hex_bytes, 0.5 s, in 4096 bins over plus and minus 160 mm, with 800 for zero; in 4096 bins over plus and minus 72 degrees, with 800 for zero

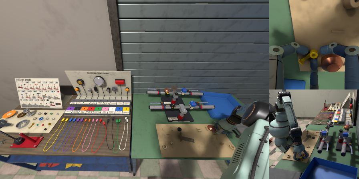R 682 730 341, 0 100 -1, -87 0 49, 28, tips 0 -23 133, 19 11 133, -19 11 133. Base. Camera 740, 0 64 77, 100 0 0

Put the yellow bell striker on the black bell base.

800800800800800800E848008698017997C57FD86E7CC801800800800
